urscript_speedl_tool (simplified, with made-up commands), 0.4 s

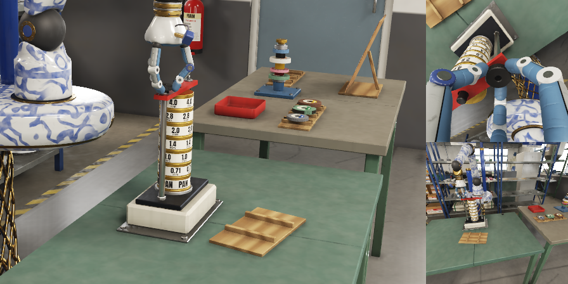R -90 311 1505, -1 100 0, -100 -1 -5, 28, tips 0 -21 146, 22 7 146, -15 15 146. Base. Camera 1384, 1 28 96, 100 -4 0

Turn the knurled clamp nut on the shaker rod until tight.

speedl(in_tool([-0.002, -0.001, 0.003, 0.00, 0.00, -0.14]), a=5)
rq_move(232)
set_thumb([0.000, 0.000, 0.000])
set_index([-0.006, 0.009, -0.002])
set_middle([-0.004, -0.010, -0.003])
set_base([0.000, 0.000, 0.000])
